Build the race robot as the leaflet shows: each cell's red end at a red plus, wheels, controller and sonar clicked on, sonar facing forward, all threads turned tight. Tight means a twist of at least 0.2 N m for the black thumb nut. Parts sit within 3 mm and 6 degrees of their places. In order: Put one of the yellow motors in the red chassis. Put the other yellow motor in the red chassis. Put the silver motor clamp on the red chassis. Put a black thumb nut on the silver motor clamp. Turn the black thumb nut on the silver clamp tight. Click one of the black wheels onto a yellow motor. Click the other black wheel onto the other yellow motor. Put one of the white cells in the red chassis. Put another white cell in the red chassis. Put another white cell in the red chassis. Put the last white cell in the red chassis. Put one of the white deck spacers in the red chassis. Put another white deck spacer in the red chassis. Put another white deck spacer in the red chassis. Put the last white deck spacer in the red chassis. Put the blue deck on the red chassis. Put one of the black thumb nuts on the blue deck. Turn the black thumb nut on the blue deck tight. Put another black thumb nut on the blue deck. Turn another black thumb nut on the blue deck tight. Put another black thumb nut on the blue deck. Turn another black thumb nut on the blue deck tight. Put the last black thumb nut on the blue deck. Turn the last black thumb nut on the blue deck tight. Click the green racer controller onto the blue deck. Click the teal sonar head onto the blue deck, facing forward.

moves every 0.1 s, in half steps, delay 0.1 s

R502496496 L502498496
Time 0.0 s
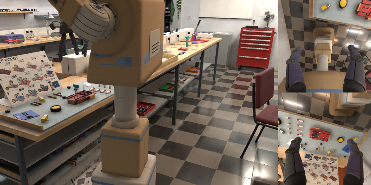C518 R431566627500600500474500403126t500426646i500574647e477475649 L421556549500600500526500597126t500575646i500426647e414477496

R502502496e498498495 L502504496
R502516496e499498484 L502516496e501522503
R502534496e499506477 L502534496e498540504
R502546496e497518480 L503546495e496552503
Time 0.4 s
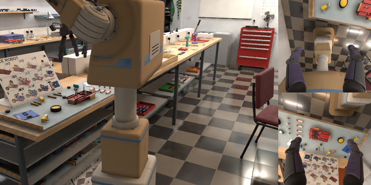C518 R431569627500600500474500404126t500426646i500574647e477475648 L421559549500600500526500597126t500575646i500426647e414478496

R502550496e495526484 L502552496e495554504
R503548499e494530486 L502550496e497552505
R503536499e498528486 L502538496e501544503
R504520497e503520486 L504522497e504532500
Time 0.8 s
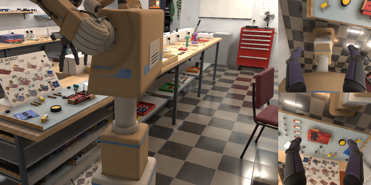C518 R431579628500600500474500404126t500426646i500574647e476479644 L420569549500600500526500597126t500575646i500426647e413489497

Re501508489 Le504516502
hold
L502498496
hold
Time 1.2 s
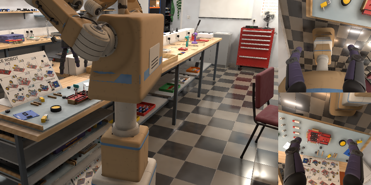C518 R431581627500600500474500404126t500426646i500574647e477481642 L421571549500600500526500597126t500575646i500426647e414493497

hold
B499498503
B498494514
B495487529
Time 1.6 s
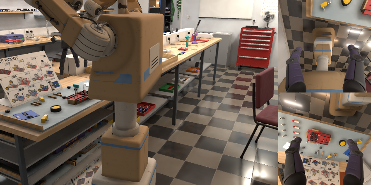C518 R431581627500600500474500403126t500426646i500574647e477481643 L421571549500600500526500597126t500575646i500426647e414493497

B493479543
B491473555
B490468567
R501498498 B489464574
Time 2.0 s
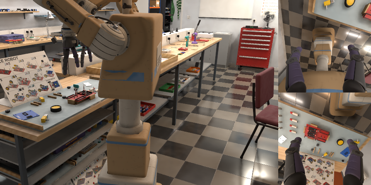C518 R423581627500600500487500401126t500426646i500574647e468481648 L423571548500600500513500599126t500575646i500426647e422493496

B489463577
B489463577
B490465571
B490468566
